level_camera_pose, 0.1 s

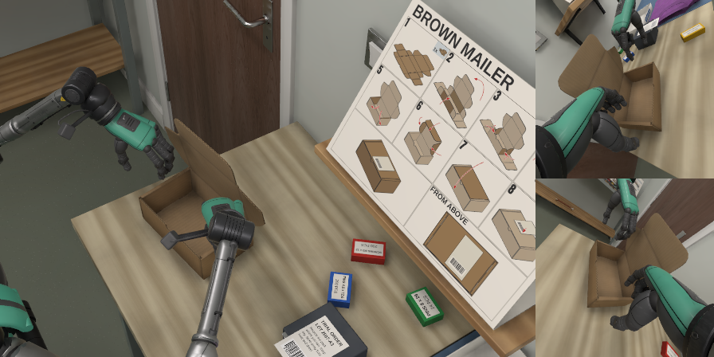R -107 1149 876, -2 99 13, -21 -13 97, 45, tips 15 6 124, 15 88 126, 6 44 74, -10 40 66, -22 39 59. L -265 1145 1056, 9 100 -2, -94 9 32, 67, tips 15 -6 125, 21 -88 125, 4 -88 125, -13 -88 121, -27 -87 110. Base. Camera 2083, 0 74 67, 100 1 0
R473787469498599513479487597045t500500500i500500500m500500500r500500500l500500500 L434786514509600498406509532067t500500500i500500500m500500500r500500500l500500500 B500500500

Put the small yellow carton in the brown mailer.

R472786468500600510488490599045 L433785514509600498403509524067l499497499
